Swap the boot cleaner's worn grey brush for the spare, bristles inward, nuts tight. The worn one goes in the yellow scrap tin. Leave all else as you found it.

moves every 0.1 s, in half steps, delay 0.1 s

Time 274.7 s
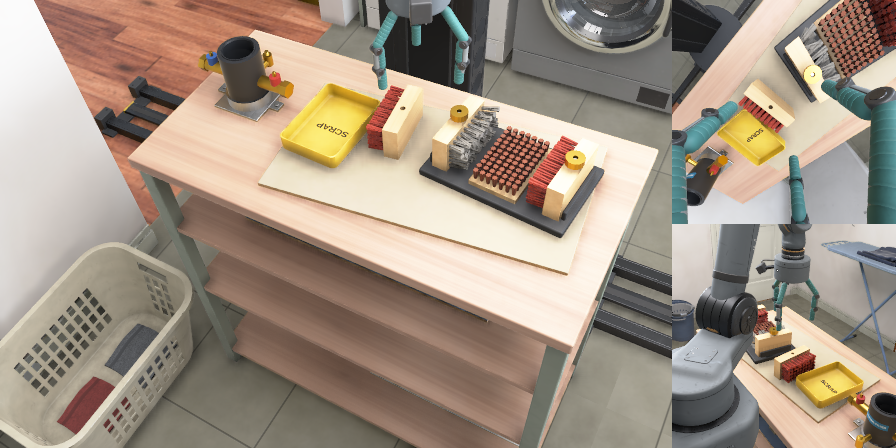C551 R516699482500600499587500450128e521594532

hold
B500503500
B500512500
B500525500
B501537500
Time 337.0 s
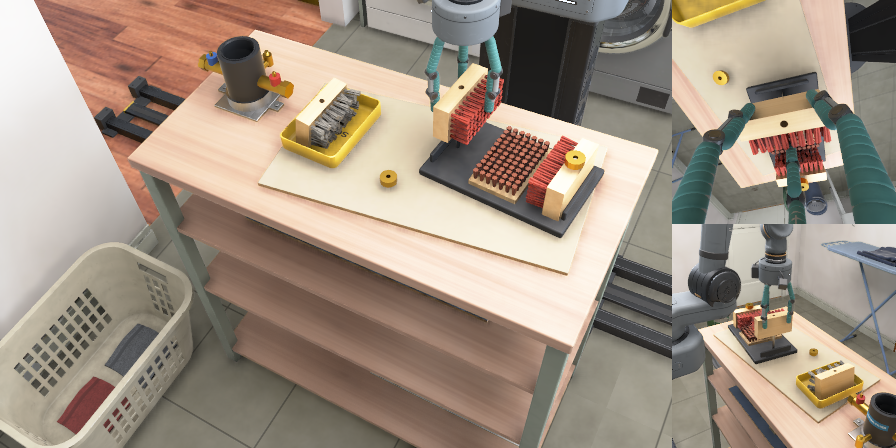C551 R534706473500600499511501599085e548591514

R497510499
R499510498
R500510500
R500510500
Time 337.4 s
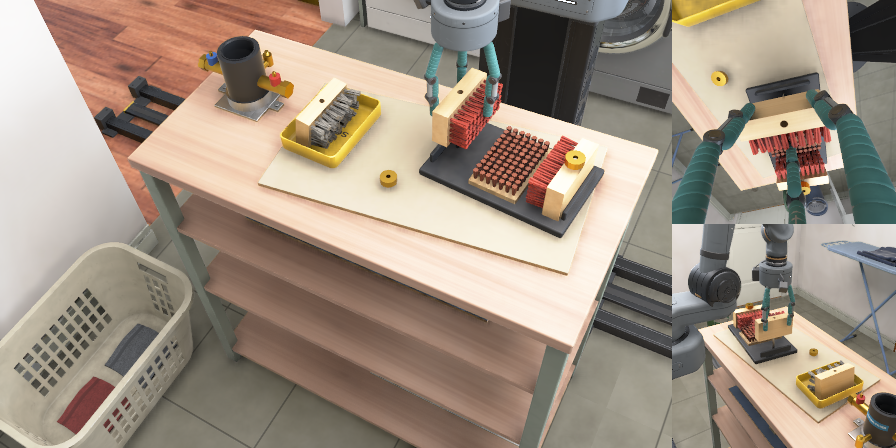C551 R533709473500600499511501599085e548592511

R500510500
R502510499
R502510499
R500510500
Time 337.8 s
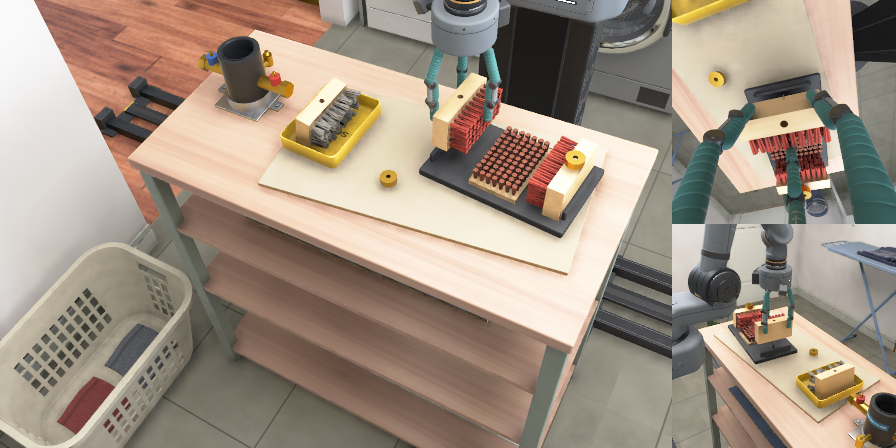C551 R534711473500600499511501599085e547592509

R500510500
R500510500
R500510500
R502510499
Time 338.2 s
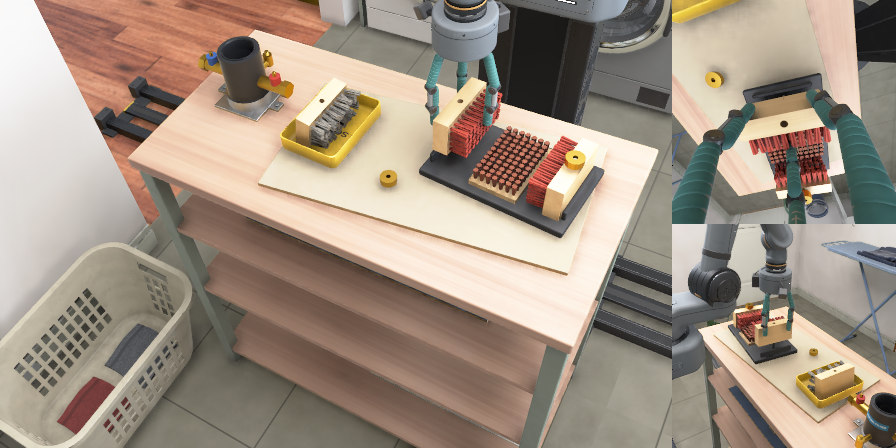C551 R534714473500600499511501599085e546593507

R502508499
R500510500
R500510500
R500510500
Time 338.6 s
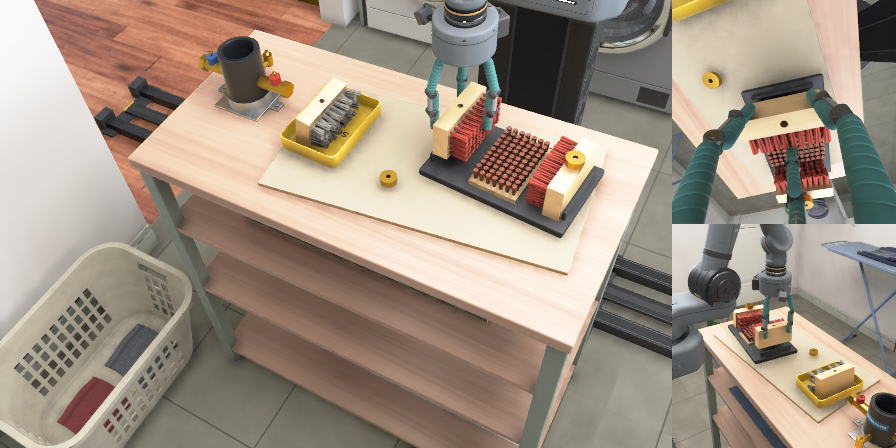C551 R534717473500600499511501599085e545593505

R500510500
R500510500
R500510500
R500510500
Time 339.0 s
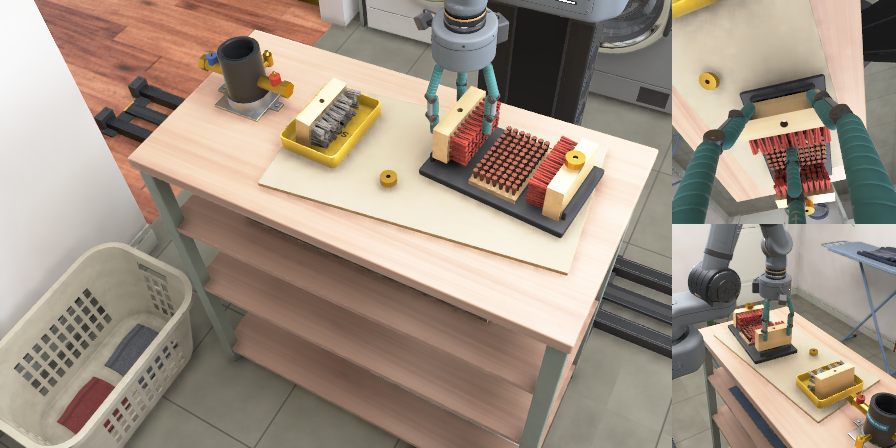C551 R534719473500600499511501599085e544594502

R500510500
R500510500
R500510500
R501510502
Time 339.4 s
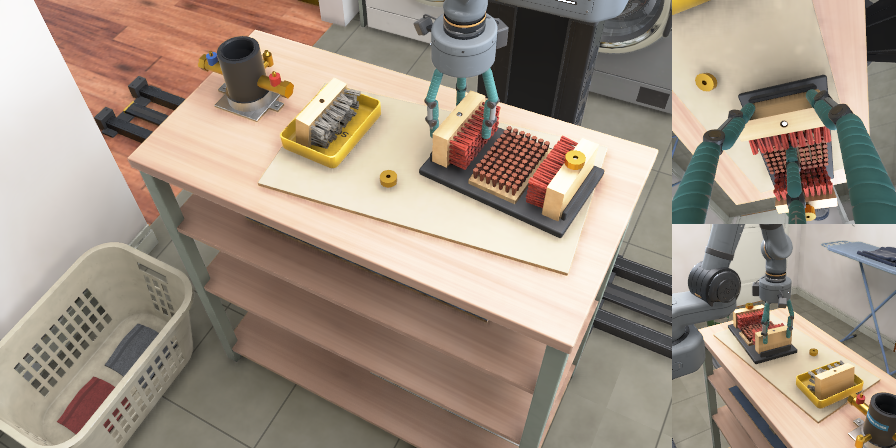C551 R534721473500600499511501599085e543595500

R501510502
R500510500
R500510500
R500510500
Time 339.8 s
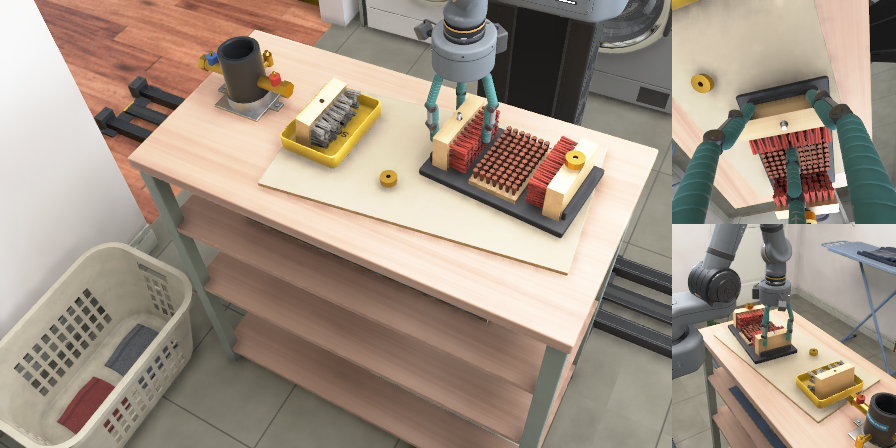C551 R534724473500600499511501599085e543596497

R500498500
hold
hold
hold
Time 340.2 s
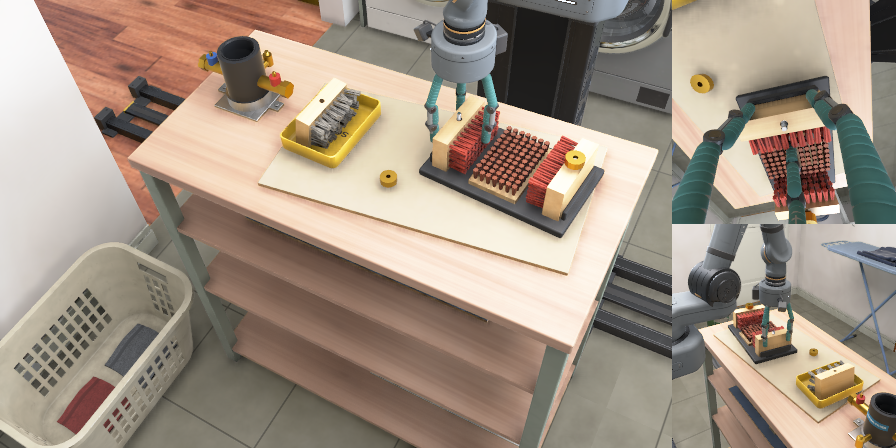C551 R534724473500600499511501599085e542597497

hold
hold
R500500500500500500513
hold
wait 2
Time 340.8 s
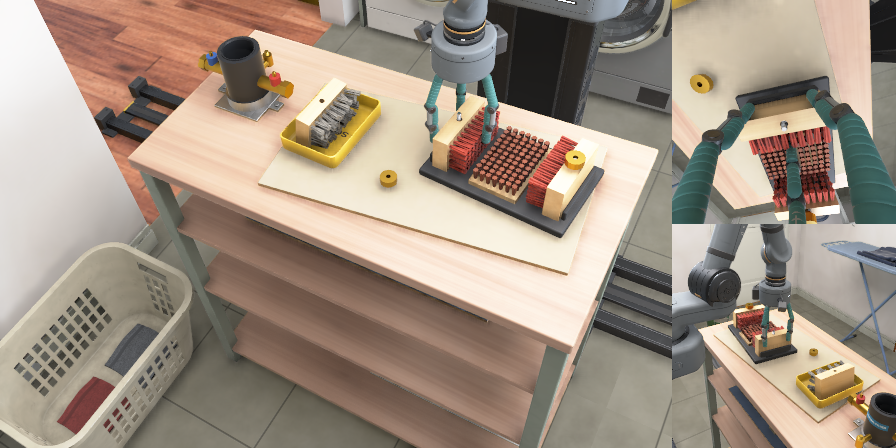C551 R534724473500600499511501599090e542597497

hold
R500486500
R500468500
R500446500
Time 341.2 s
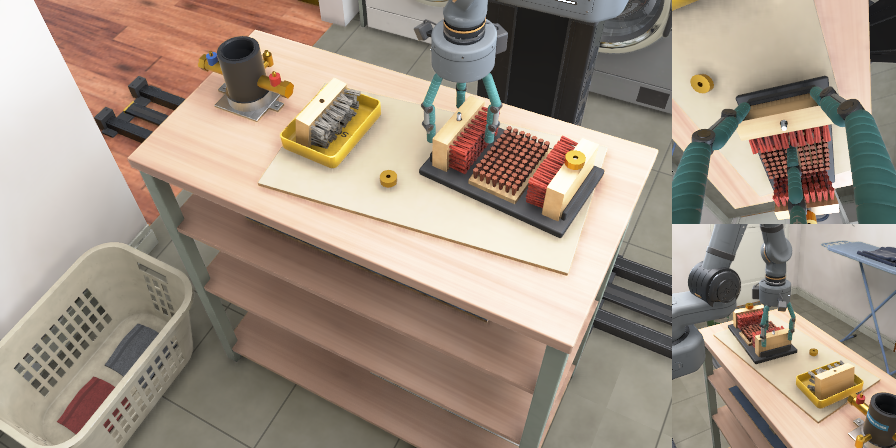C551 R534723473500600499511501599099e543596498

R496430500500500500460
R472436486500496500460
R443454472500490500460
R423476463502486499460
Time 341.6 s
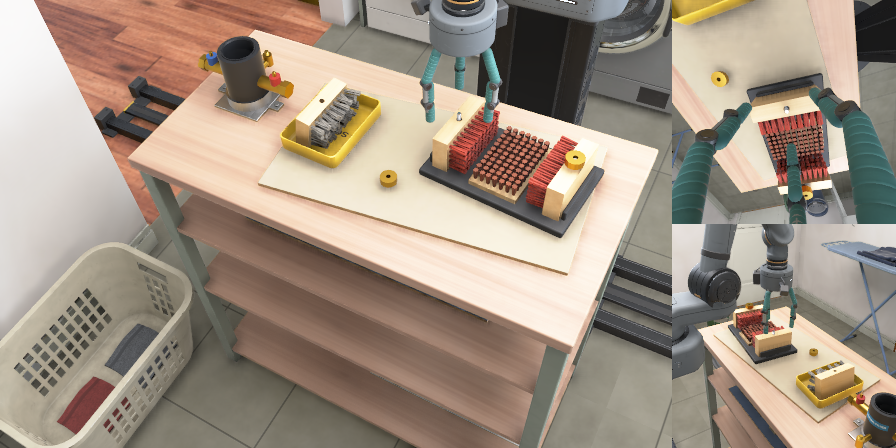C551 R531710472500600498510502599091e546592510

R416494460500486500464
R415502458500486500500
R416504460500484500500
R427526466498484501500
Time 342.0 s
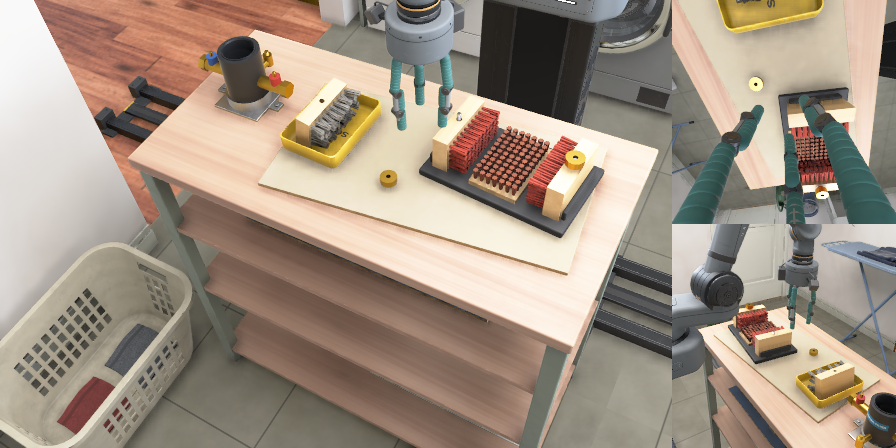C551 R514707464501600499499501600057e535595504

R441554473498486501500
R465570484499488503500
R488576492497490503500
R499564498
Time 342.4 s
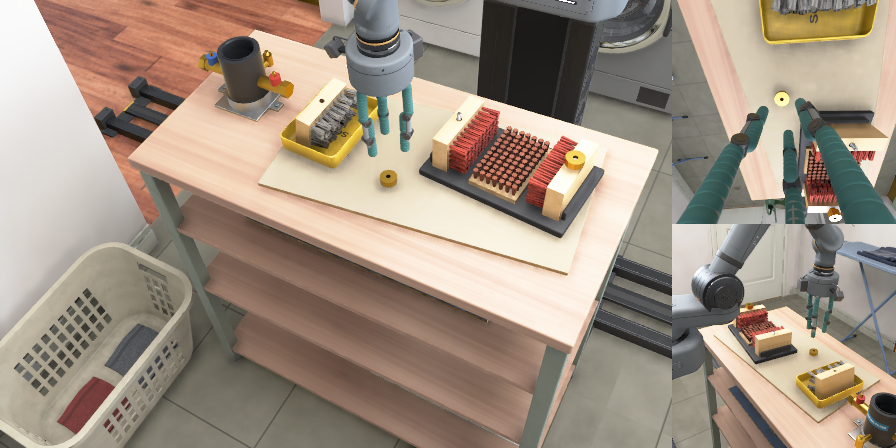C551 R500717458501600500488500599047e524603495

R503544501498498501500
R503522501
hold
R500500500
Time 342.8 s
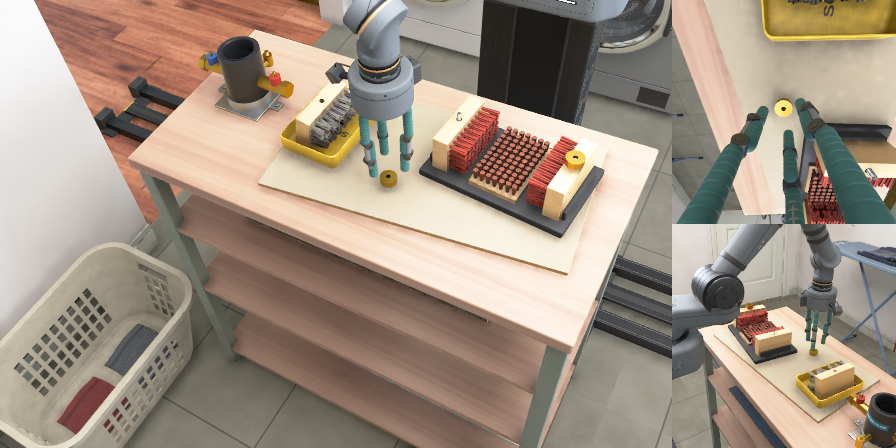C551 R501727458501600499486501599047e521608490

hold
hold
R500510500
R500524500
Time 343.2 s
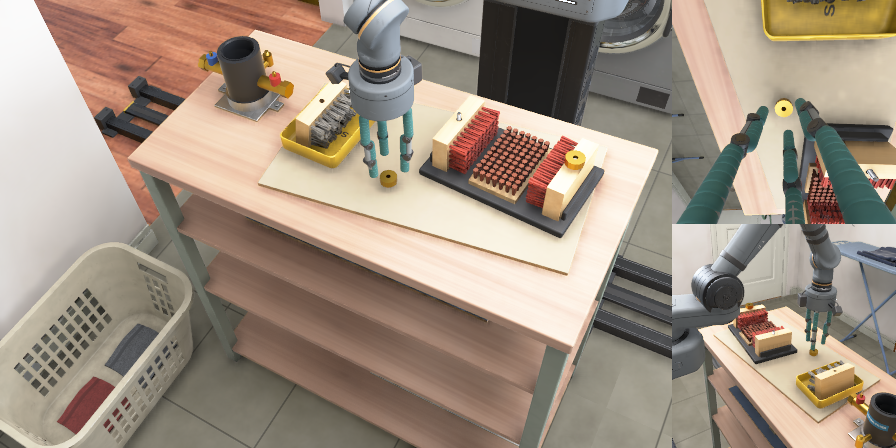C551 R500727458500600499486501599047e521608491

R500534500
R500536500
R500530500
R500524500
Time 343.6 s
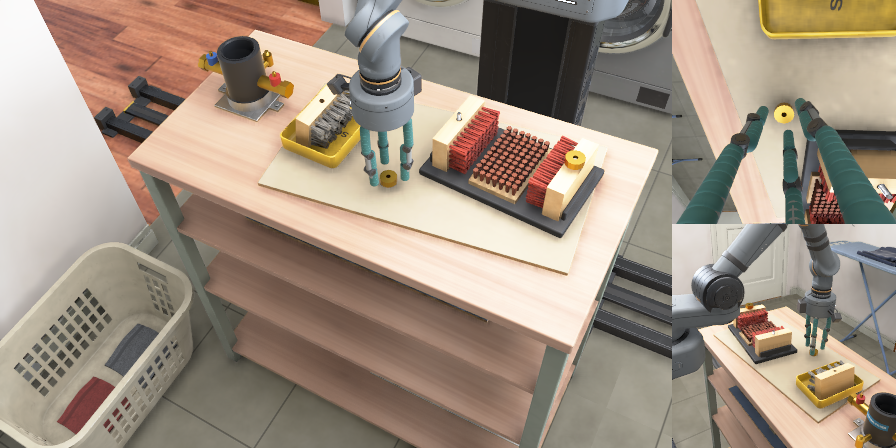C551 R500733458500600499486501599047e519611487

R501514502
R500506500
hold
R500500500500500500478
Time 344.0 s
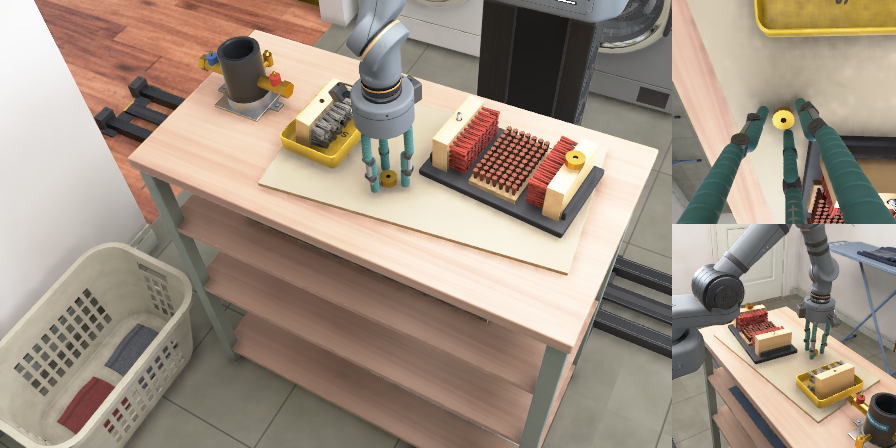C551 R501737458500600499486501599047e518613486

hold
hold
hold
hold
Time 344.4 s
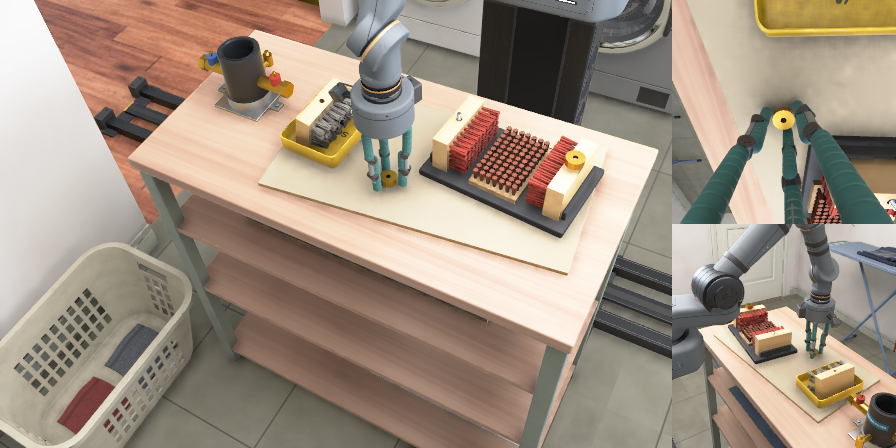C551 R501737458500600499486501599033e518613486

hold
hold
hold
R500482500
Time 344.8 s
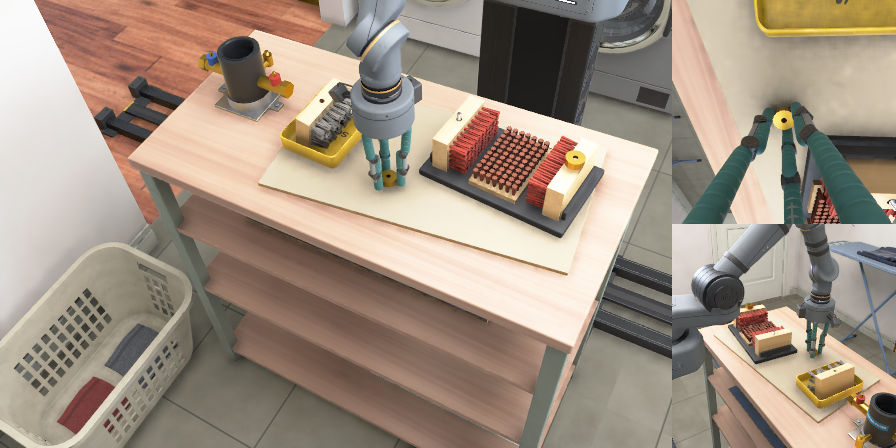C551 R501737458500600499486501599031e518613486

R500462500
R500434500500498500500
R503412501500496500500
R509400505500490500500
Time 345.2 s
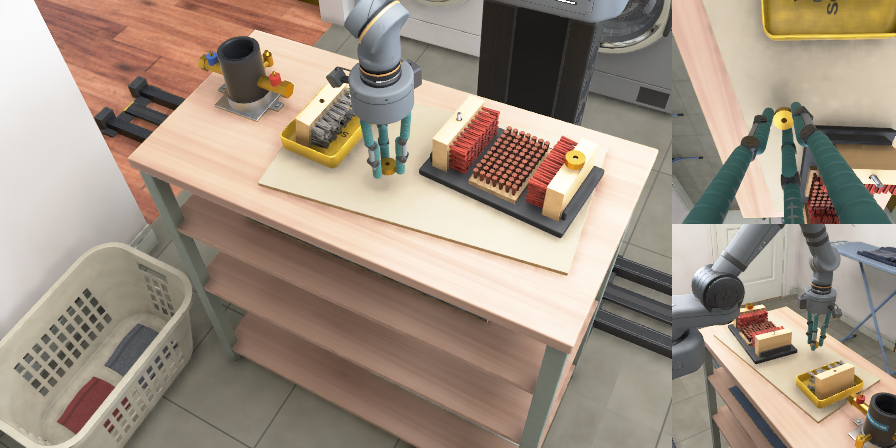C551 R500726458500600498485502599031e520608490

R522402510502486499500
R550426525503484501500
R575456538503482501500
R589480547502484499500
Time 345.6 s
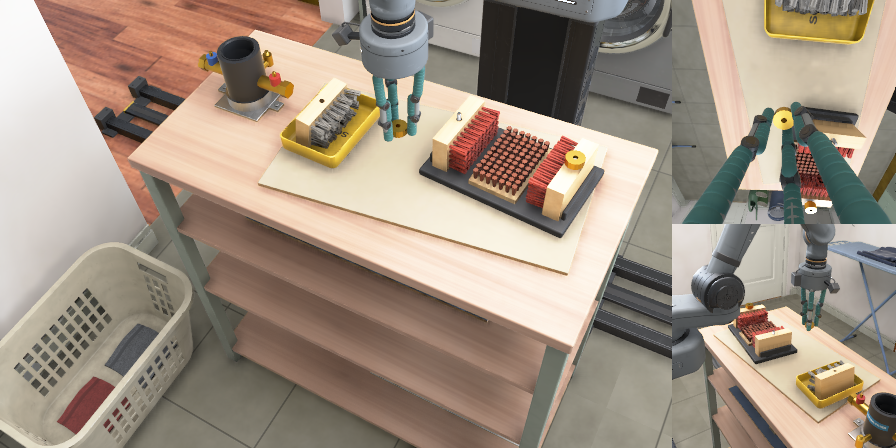C551 R508708462499600499475501597031e530598502

R595494549502484499500
R589504545502486499500
R577508539502488499500
R550516526
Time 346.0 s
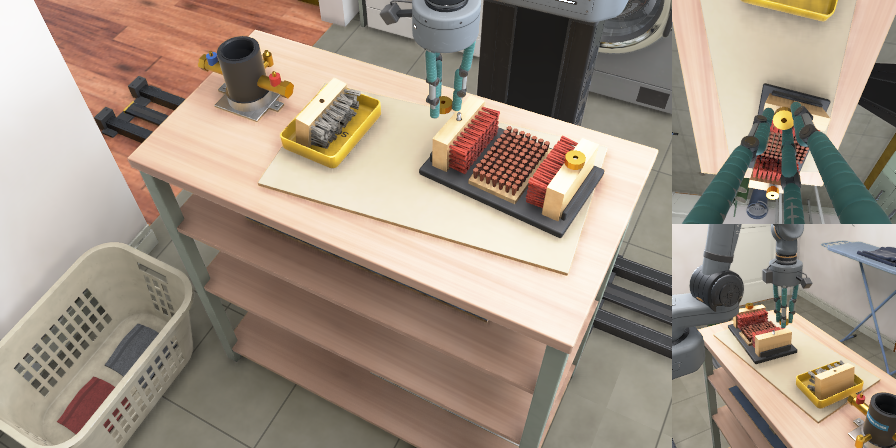C551 R527707471498600499464501593031e542592512

R525522513
R508516503
hold
hold
